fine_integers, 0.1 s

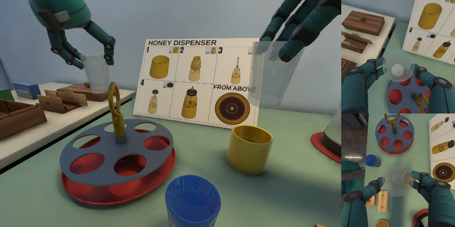R 419 -159 242, 11 39 -91, 96 -29 -1, 53, tips 0 -37 145, 12 34 146, -12 33 147. L 581 164 213, 64 -7 -77, -10 -100 1, 52, tips 0 36 145, 12 -35 147, -12 -33 147. Base. Head -2 24. Camera 196 -3 244, 91 -3 -41, -3 -100 0
41878,-15936,24190,-22923,-16903,-4824,5301,0,-3703,14546,1151,3365,14646,-1152,3252,14661,58141,16352,21332,29137,-1405,10556,5250,0,3594,14537,1152,-3473,14668,-1151,-3259,14663,0,0,0,-344,4189

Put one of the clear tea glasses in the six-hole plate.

41857,-15998,24229,-22917,-16900,-4835,3824,0,-2795,14389,1152,2574,14539,-1151,2569,14512,55916,12954,23784,29377,-467,10642,3765,0,2706,14365,1151,-2719,14568,-1151,-2610,14569,-2,0,-1,-349,4189
